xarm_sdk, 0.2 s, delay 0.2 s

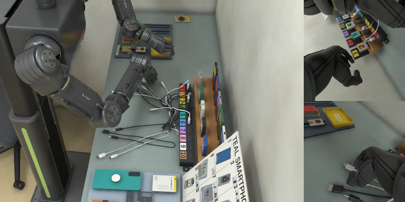R 331 223 17, -39 18 -90, 78 59 -22, 13, tips 14 21 90, 14 58 91, 5 37 62, -8 34 55, -18 33 50. L 452 263 165, 80 43 -42, -47 88 0, 13, tips 14 -22 90, 14 -57 91, 5 -36 62, -8 -34 56, -18 -33 50. Base. Camera 492 -991 1109, -7 70 -71, 99 11 0
right.set_servo_cartesian([330.7, 223.1, 17.1, -166.2, -21.9, 122.1])
right.set_gripper_position(139)
right.move_thumb(14.3, 21.2, 90.4)
right.move_index(14.4, 57.6, 91.5)
right.move_middle(5.1, 36.5, 62.5)
right.move_ring(-8.0, 33.8, 55.2)
right.move_little(-17.7, 32.8, 49.8)
left.set_servo_cartesian([451.9, 263.2, 165.3, 179.8, 65.1, -151.9])
left.set_gripper_position(133)
left.move_thumb(14.2, -21.6, 90.2)
left.move_index(14.3, -57.3, 91.5)
left.move_middle(5.5, -36.4, 62.5)
left.move_ring(-8.5, -33.8, 55.6)
left.move_little(-18.0, -33.2, 50.2)
base.move(0.0, 0.0, 0.0)

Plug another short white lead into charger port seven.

right.set_servo_cartesian([328.5, 225.0, -0.9, -164.4, -21.8, 121.5])
right.set_gripper_position(138)
right.move_thumb(14.2, 21.5, 90.3)
right.move_index(14.6, 57.9, 91.1)
right.move_middle(5.0, 36.7, 62.6)
right.move_ring(-8.0, 33.8, 55.8)
right.move_little(-17.6, 32.9, 50.5)
left.set_servo_cartesian([451.8, 263.0, 165.3, 179.8, 65.1, -151.9])
left.move_thumb(13.7, -21.1, 90.5)
left.move_index(14.5, -57.6, 91.5)
left.move_middle(5.5, -37.0, 62.4)
left.move_ring(-8.5, -33.9, 55.9)
left.move_little(-17.2, -33.3, 50.2)
base.move(-0.1, -0.2, 0.0)
